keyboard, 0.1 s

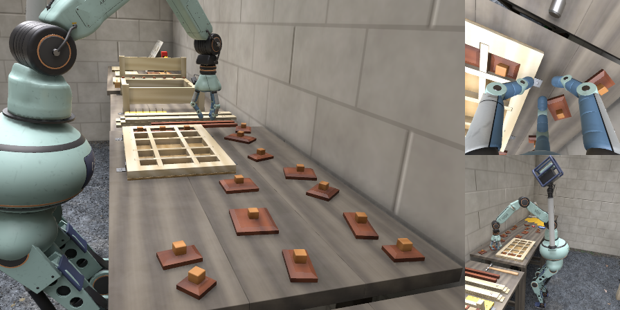R -76 316 1404, 2 100 0, 99 -2 16, 35, tips 0 -25 147, 22 13 147, -22 13 146. Base. Camera 388, 1 32 95, 100 -4 0

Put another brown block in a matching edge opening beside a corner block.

> d21 w9 e2 x1
